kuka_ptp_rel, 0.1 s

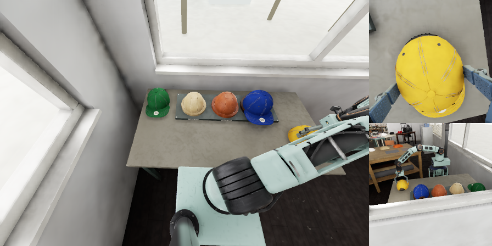R joints 69 69 16 50 -18 63 -55, 337 -600 68, 0 -1 -100, -1 -100 1, 133. Torso joints 408. Base. Camera -11 137 730, 53 2 -85, 4 -100 0

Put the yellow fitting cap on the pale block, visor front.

PTP_REL {A1 -0.01, A2 -2.05, A3 0.08, A4 1.30, A5 0.28, A6 0.74, A7 0.26}
GRIP(110.0)
